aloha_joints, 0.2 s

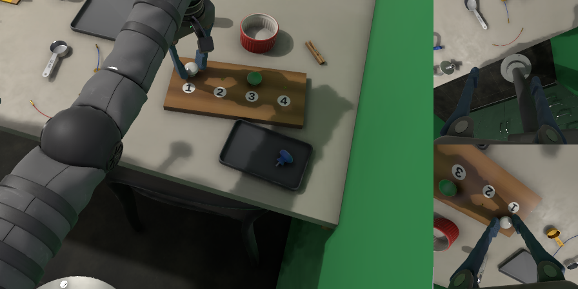R joints 73 -11 1 27 131 126 -99, 722 -116 47, 0 0 -100, -90 44 0, 30. L joints 103 37 -86 118 -114 117 -155, 414 110 198, 0 0 -100, -33 -94 0, 124. Camera 275 -446 710, 41 24 -88, 51 -86 0
[1.803, 0.639, -1.504, 2.068, -1.992, 2.041, -2.713, 1.00, 1.282, -0.191, 0.020, 0.477, 2.290, 2.196, -1.730, 0.25]

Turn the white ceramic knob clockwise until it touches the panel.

[1.803, 0.639, -1.504, 2.067, -1.992, 2.041, -2.714, 1.00, 1.288, -0.210, 0.107, 0.465, 2.208, 2.183, -1.131, 0.21]
